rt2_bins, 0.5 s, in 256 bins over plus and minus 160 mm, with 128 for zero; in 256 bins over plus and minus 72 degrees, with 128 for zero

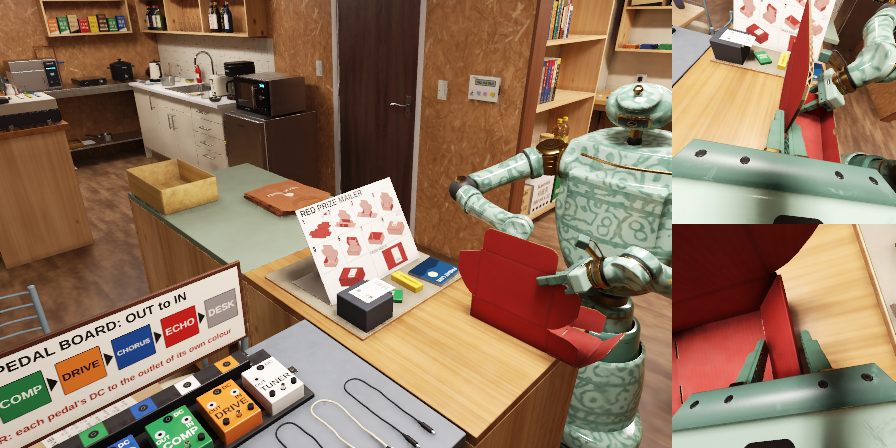R 524 -108 44, 52 6 -85, 9 -100 -2, 46. L 581 72 204, 9 -86 -51, -99 -11 0, 3. Base. Camera 1557 582 814, -53 -74 -42, -81 59 -2

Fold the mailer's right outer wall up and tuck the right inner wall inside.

0 129 119 128 127 128 128 254 128 128 128 128 128 128 255 128 128 128
